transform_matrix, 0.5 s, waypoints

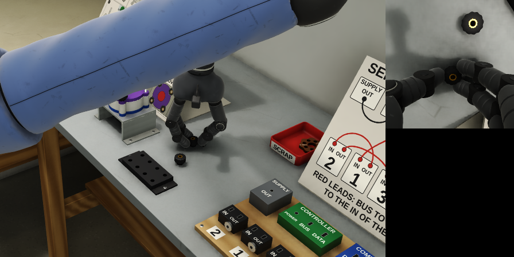R 680 -192 26, 1 1 -100, -61 79 0, 12, tips 0 -18 175, 15 19 178, -15 15 178. Camera -159 -977 832, 60 57 -56, 71 -70 5
matrix: -0.792 -0.611 0.005 0.680 -0.611 0.792 0.008 -0.192 -0.009 0.003 -1.000 0.026; gripper: 0.012; thumb: 0.000 -0.018 0.175; index: 0.015 0.019 0.178; middle: -0.015 0.015 0.178

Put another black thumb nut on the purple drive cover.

matrix: -0.329 -0.944 0.002 0.669 -0.944 0.329 0.009 -0.167 -0.009 0.001 -1.000 0.100; gripper: 0.000; thumb: 0.000 -0.008 0.171; index: 0.015 0.008 0.174; middle: -0.015 0.008 0.175
